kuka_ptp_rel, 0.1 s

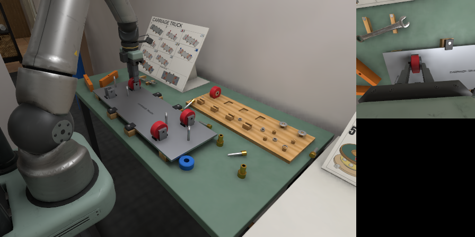R joints -30 29 15 100 -9 52 48, 431 342 55, 0 0 -100, 2 -100 0, 30. Torso joints 476. Base. Camera 27 -465 423, 53 65 -55, 78 -62 1

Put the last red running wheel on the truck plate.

PTP_REL {A1 0.36, A2 -0.42, A3 0.06, A4 -0.57, A5 0.22, A6 0.99, A7 -0.51}
